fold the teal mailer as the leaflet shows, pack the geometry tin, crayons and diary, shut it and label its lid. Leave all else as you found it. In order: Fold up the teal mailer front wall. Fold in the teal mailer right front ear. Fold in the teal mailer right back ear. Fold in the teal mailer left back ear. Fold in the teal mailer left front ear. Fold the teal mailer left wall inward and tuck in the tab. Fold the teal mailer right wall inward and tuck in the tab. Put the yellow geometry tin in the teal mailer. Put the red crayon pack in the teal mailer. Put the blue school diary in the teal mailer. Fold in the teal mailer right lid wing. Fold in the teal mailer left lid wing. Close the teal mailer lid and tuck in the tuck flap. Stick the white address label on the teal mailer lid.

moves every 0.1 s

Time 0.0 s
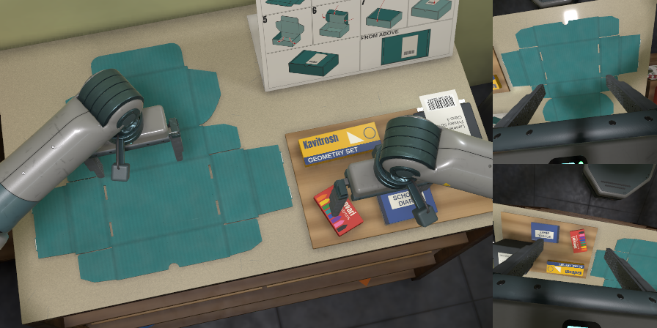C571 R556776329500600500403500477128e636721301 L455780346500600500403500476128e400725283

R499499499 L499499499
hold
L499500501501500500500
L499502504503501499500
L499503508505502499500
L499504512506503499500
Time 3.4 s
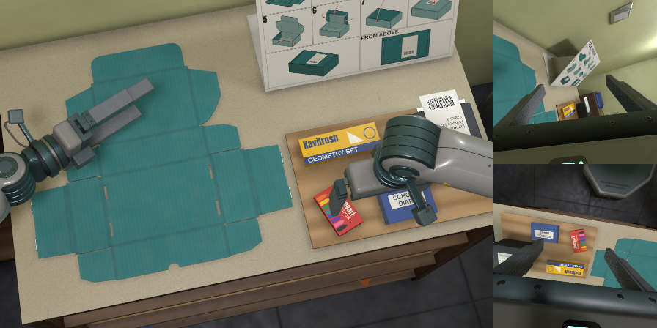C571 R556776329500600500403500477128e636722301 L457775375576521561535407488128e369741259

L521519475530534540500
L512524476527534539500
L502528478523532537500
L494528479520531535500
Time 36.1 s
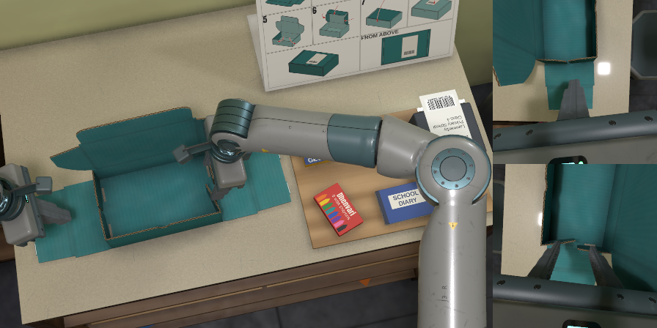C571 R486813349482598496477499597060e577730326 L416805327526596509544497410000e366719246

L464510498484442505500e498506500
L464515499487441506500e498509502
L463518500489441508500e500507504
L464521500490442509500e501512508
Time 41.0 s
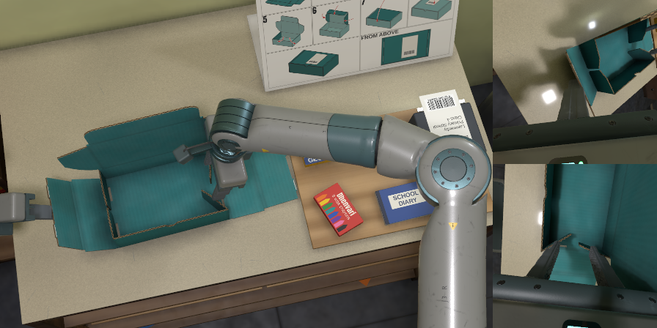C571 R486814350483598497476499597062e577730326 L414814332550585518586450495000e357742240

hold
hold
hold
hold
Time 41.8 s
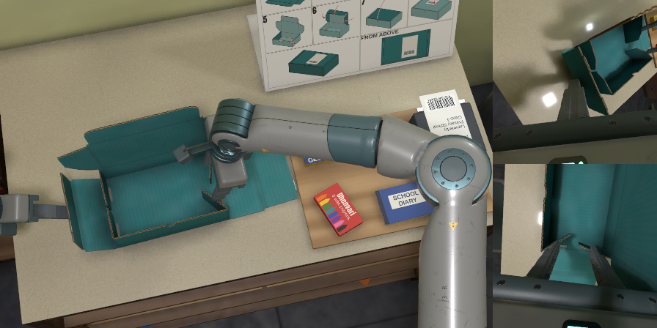C571 R486814350483598497476499597062e577730326 L416814332551584519586449493000e357743239

L503499500500500500540
L507498500501500500540e502498504
L512499501502500500532e502498504
L516498501503500500500e502498504
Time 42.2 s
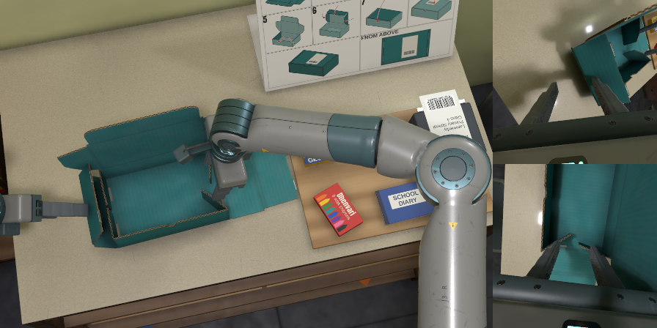C571 R486814350483598497476499597062e577730326 L418814333551583521586449493072e357742239

L518497502504500500500e502496503
L522497504505501501500e503496505
L526498506505502502500
L528499507506502505500
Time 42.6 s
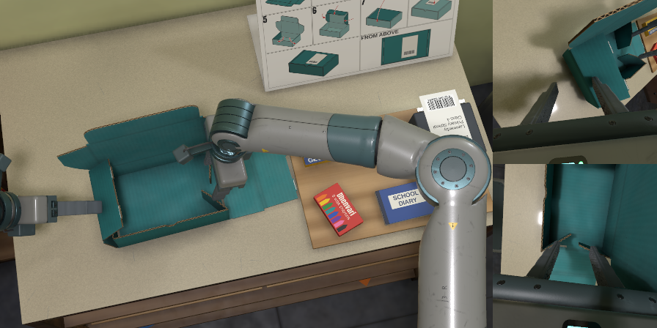C571 R486814350483598497476499597062e577730326 L425813335551582526586450490072e358741240

L527500507506502506500
L519500505505501505500
hold
hold
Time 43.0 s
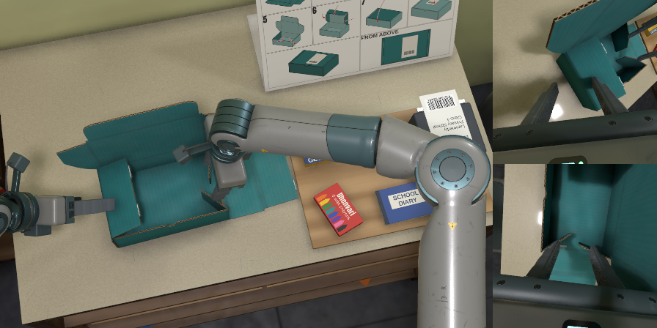C571 R486814350483599497476499597062e577730326 L430812336547583530588455486071e359739243

hold
L505502501
hold
L504502500500500501500
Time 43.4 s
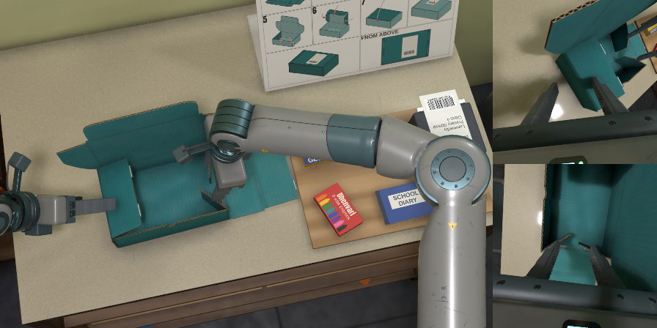C571 R486814350483599497476499597062e577730326 L430812336547583530588455486071e359739243

L504502500
L506502502501501504500
L513503507506502510500
L518505511511504518500
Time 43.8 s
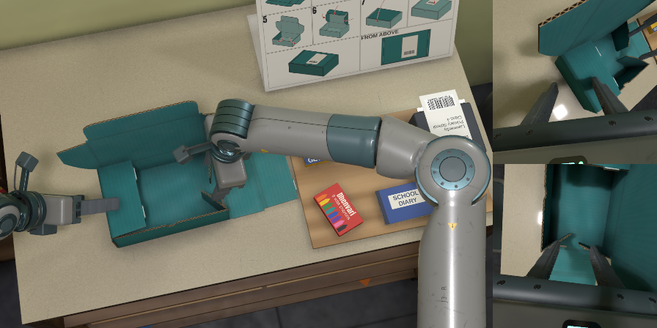C571 R486814350483599497476499597062e577730326 L432812337542585532591462483072e360737245

L519508514515508525500
L514510514515511530500
L508512513514513533500
L502513511511513533500e533479536
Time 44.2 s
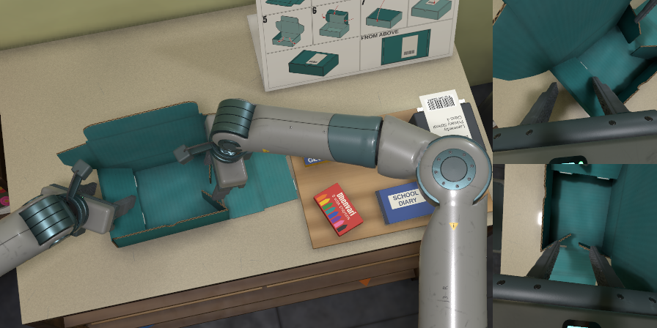C571 R486813350483598497476499597062e577730326 L437816342516589543594499466072e368729255

L497514508508511532500e533482534
L494513505505509529500
L494514502504507526500
L495513501503504521500
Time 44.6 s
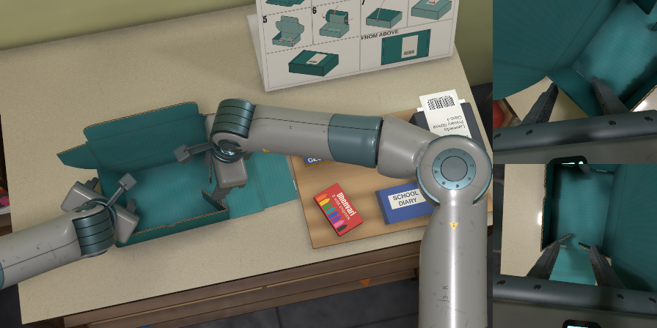C571 R486813350483598497476499597062e577730326 L435821344491587548584532457072e379724266

L497513499503500514500
L498511499502498508500
L499508499
hold
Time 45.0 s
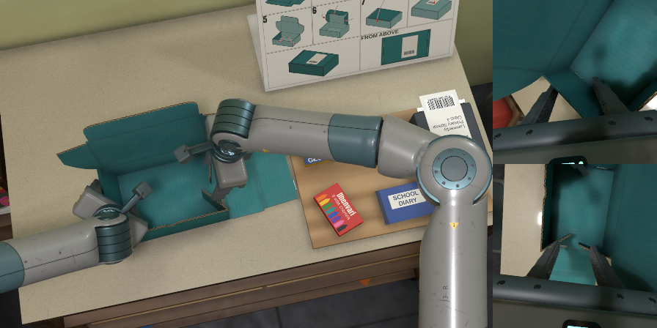C571 R486813350483598497476499597062e577730326 L435823344482585550581541459072e384725271

L499503499500499501500
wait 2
L499503500
R500506498
R500495498
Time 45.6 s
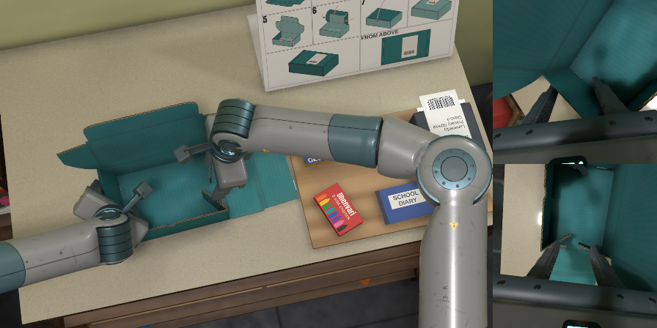C571 R486813350483598497476499597062e577730326 L435823343482585550582541460072e384725271

R493487496498499501500
R474485491498498507500
R458494487497497513500
R452514485496497517500e491527505
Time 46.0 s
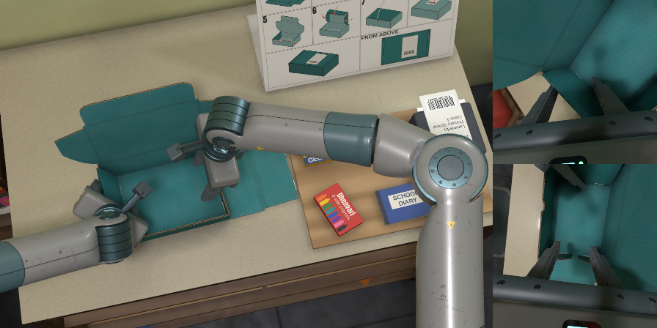C571 R479810347477597494474500597061e575730327 L435824344482585550582541460072e384725271

R455530486495499518500e494541506
R462539487495500518500e499548505
R471539490496500516500e504548503
R482532494497500512500e504537502
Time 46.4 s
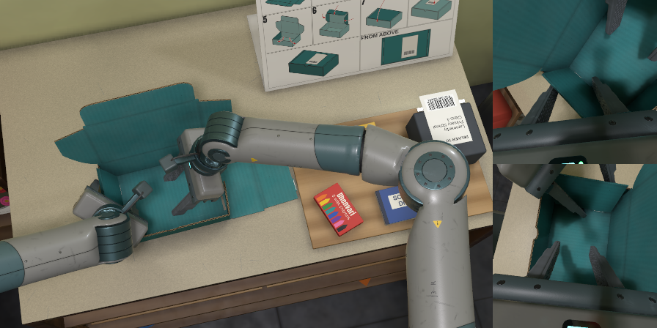C571 R465822343458590488473500596061e574745328 L435824344482585550582541460072e384725271

R492525497499500507500e504526500 L498500499501501502500
R497520499 L497494499502502504500
R501516499 L495488498505504507500
R503514500 L493483497509507511500e495504497
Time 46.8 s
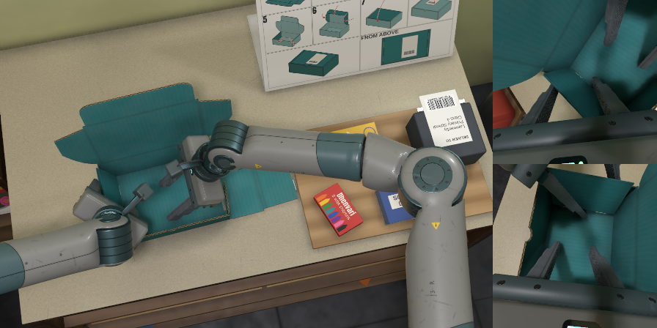C571 R463827342452587487473500596061e575750328 L435823343481584551581543459073e384724270

R505514500 L492480497513510515500e492507496
R507514501 L492483497513514519500
R508514501 L494486499510518524500e501508503
R509514501 L496490501501521531500e513498511
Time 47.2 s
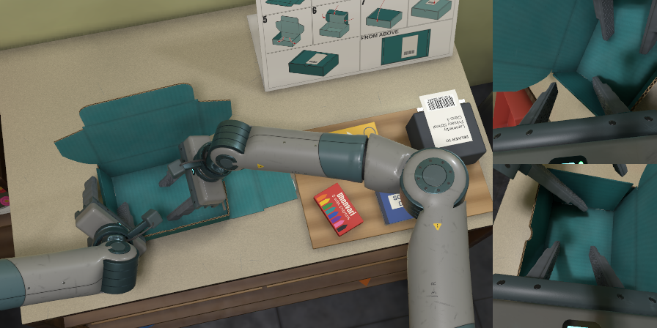C571 R463827342450586486473500596061e576751328 L433817343475570567562565456074e382727270

R510514501 L496496502493520532500e518496514
L494503503489512524500e514499512
R509514501 L492508503490505513500e507505507
R506515501 L491512502493500507500
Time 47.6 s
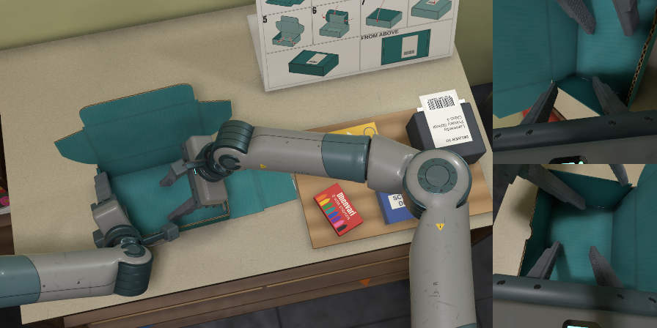C571 R463827342449585486473499596061e577752328 L435817343470569566535573441073e386727274

R504515500 L493516503495499505500
R502515499 L494519503496499504500
R501515499 L495521502495499502500
L495521501
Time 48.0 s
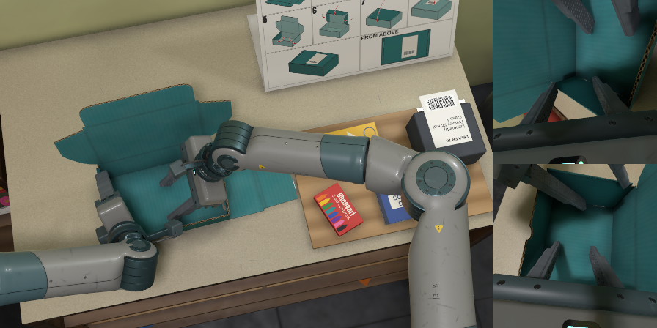C571 R463827342450585487473500596061e575752328 L435818344467568565533573440075e389728276

hold
hold
L495520500493500499507
hold
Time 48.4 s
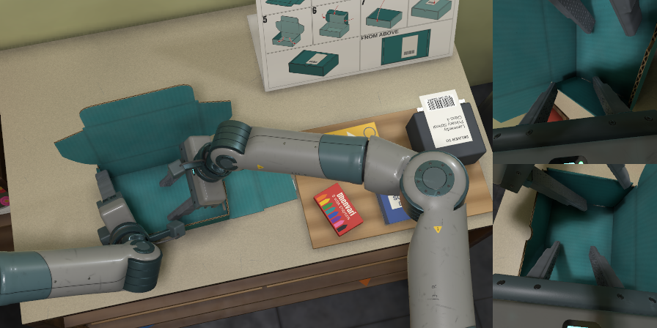C571 R463827342451586487473500596061e575752328 L435818344465566566531575441075e390729277

hold
hold
hold
hold
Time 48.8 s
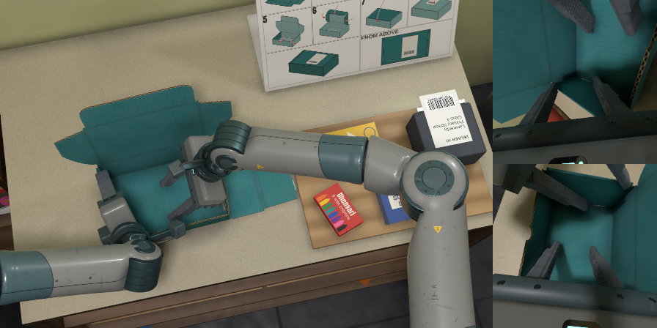C571 R463827342451586487473500596061e575752328 L435818344465566566531575441075e390729277

L496521498
L495523498
L495525497
L495527497
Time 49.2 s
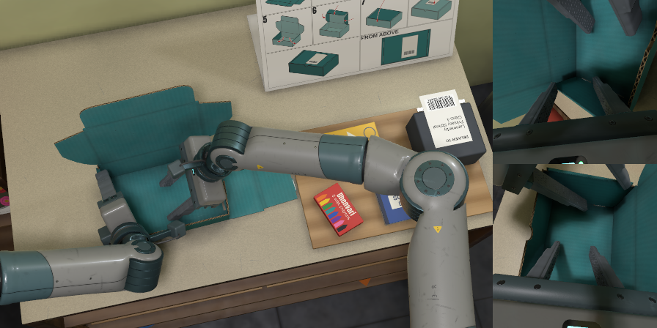C571 R463827342451586487473500596061e575752328 L435818345465566566530575442075e390730277

hold
hold
L495526497492500496500
hold
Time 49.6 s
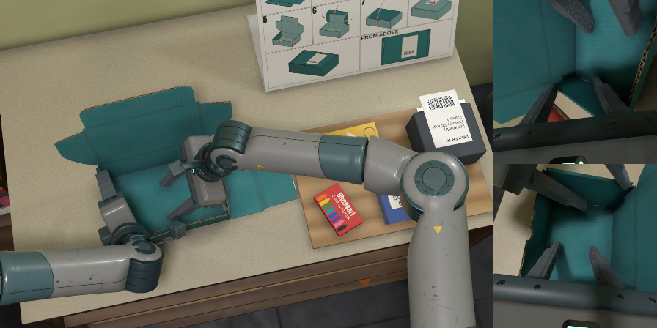C571 R463827342450586487473500596061e575752328 L435819345465566567530575442075e390730277

hold
hold
L495526496
hold
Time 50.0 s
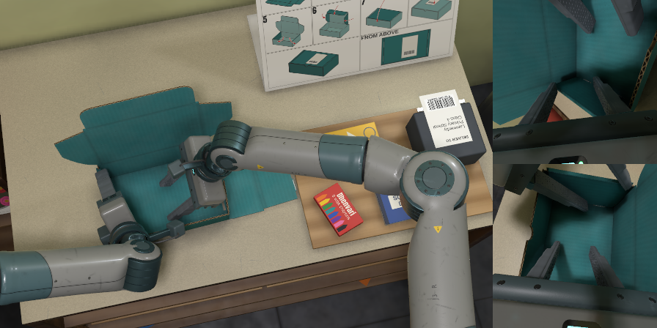C571 R463827342451586487473500596061e575752328 L434819345465566567531575442076e389730277

hold
hold
hold
L496525494489500497500
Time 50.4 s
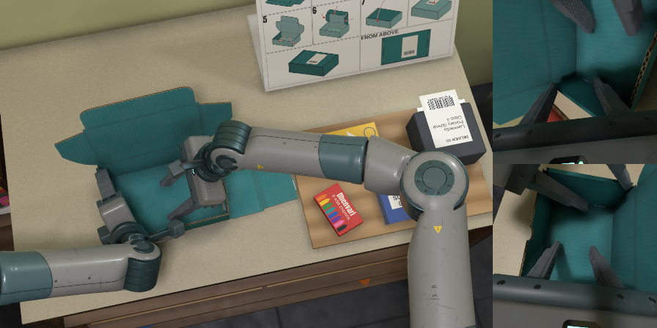C571 R463827342451586487473500596061e575752328 L434819345465566567531575442076e389730277

L496524494486500496500
L496523493484500495500
L496522492483500495500
L496522492484500495500
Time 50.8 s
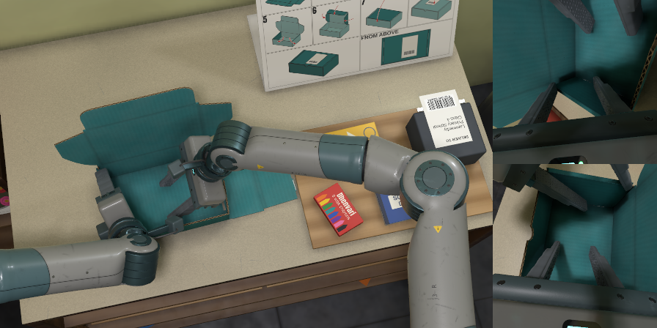C571 R463827342451586487473500596061e575752328 L435819345467570563532571438077e389728276

L496523493
hold
hold
hold
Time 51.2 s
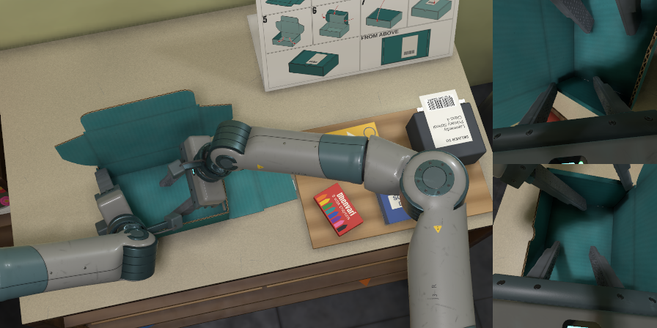C571 R463827342451586487473500596061e575752328 L435819345467572561533569436077e389728276

hold
L496526493
L496528493
L496529492
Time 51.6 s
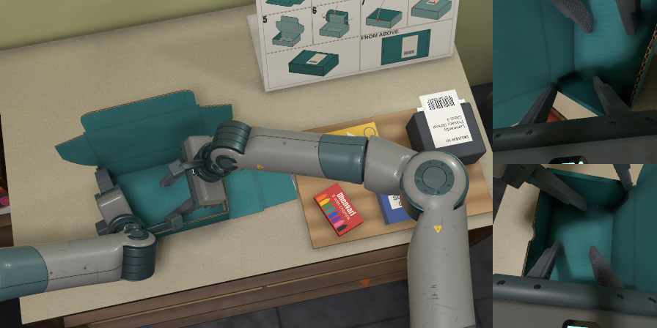C571 R463827342451586487473500596061e575752328 L435819345467572561533569436077e389728276

hold
hold
hold
L498517494492500497510e501499500
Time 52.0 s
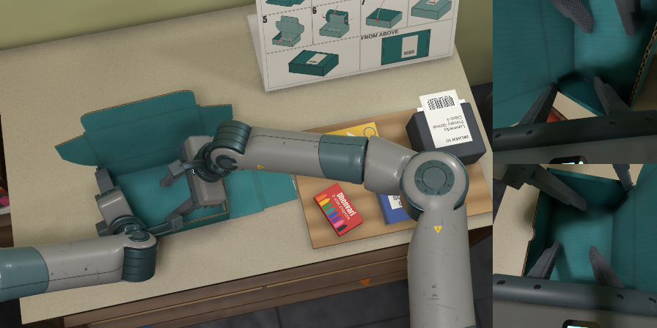C571 R463827342451586487473500596061e575752328 L435819345467571561532570436077e389728276

L501507496495500498505e502496500
L502496500498500499500e503493500
L503490501501500500500
L503490500501500499497
